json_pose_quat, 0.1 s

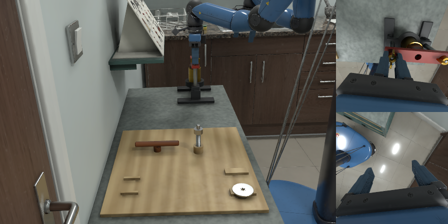R 306 -412 1031, 15 1 -99, 72 -69 11, 94. L 515 -83 997, 0 0 -100, 7 -100 0, 19. Base. Camera 335 1395 1408, 19 -89 -40, -98 -19 -4
{"right": {"position": [0.306, -0.412, 1.031], "rotation": [0.026, 0.916, 0.394, 0.073], "gripper": 0.094}, "left": {"position": [0.515, -0.083, 0.997], "rotation": [0.000, 0.999, 0.034, 0.000], "gripper": 0.019}, "base": [0.000, 0.000, 0.000]}

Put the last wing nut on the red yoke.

{"right": {"position": [0.307, -0.412, 1.031]}, "left": {"position": [0.516, -0.083, 0.996], "rotation": [0.000, 0.987, -0.158, 0.000], "gripper": 0.050}}
